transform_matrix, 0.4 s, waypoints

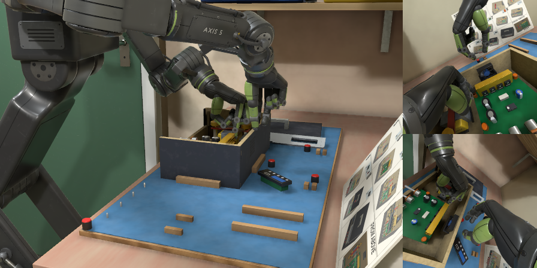R 502 -139 136, 0 0 -100, 26 96 0, 24, tips 15 28 124, 24 66 126, 7 66 125, -10 40 66, -21 39 60. L 443 -57 79, 15 -28 -95, -96 19 -21, 0, tips 21 -44 81, 17 -48 125, 6 -44 75, -10 -40 66, -22 -38 60. Base. Camera 532 -1081 390, -16 94 -29, 99 16 -1
right matrix: -0.964 0.265 0.002 0.502 0.265 0.964 0.003 -0.139 -0.002 0.003 -1.000 0.136; gripper: 0.024; thumb: 0.015 0.028 0.124; index: 0.024 0.066 0.126; middle: 0.007 0.066 0.125; ring: -0.010 0.040 0.066; little: -0.021 0.039 0.060
left matrix: -0.242 -0.958 0.153 0.443 -0.940 0.192 -0.282 -0.057 0.241 -0.212 -0.947 0.079; gripper: 0.000; thumb: 0.021 -0.044 0.081; index: 0.017 -0.048 0.125; middle: 0.006 -0.044 0.075; ring: -0.010 -0.040 0.066; little: -0.022 -0.038 0.060
base: 0.000 0.000 0.000

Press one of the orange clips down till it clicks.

right matrix: -0.964 0.264 0.003 0.503 0.264 0.964 0.002 -0.140 -0.002 0.003 -1.000 0.137; gripper: 0.023; index: 0.024 0.067 0.126
left matrix: -0.233 -0.961 0.153 0.438 -0.944 0.185 -0.273 -0.053 0.234 -0.208 -0.950 0.061
